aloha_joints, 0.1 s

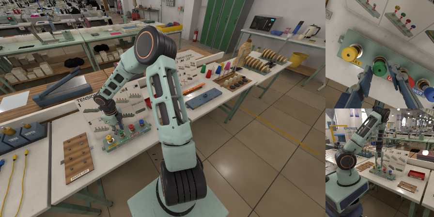R joints 24 42 44 110 -42 44 2, 486 83 101, 1 0 -100, 68 -74 1, 39. Torso joints 387. Base. Camera -13 89 725, 58 -39 -71, -56 -83 0
[0.419, 0.738, 0.772, 1.927, -0.741, 0.774, 0.034, 0.28, 0.387, 0.000, 0.000, 0.000]

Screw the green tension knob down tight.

[0.489, 0.795, 0.877, 1.923, -0.842, 0.835, -0.408, 0.28, 0.386, 0.000, 0.000, 0.000]
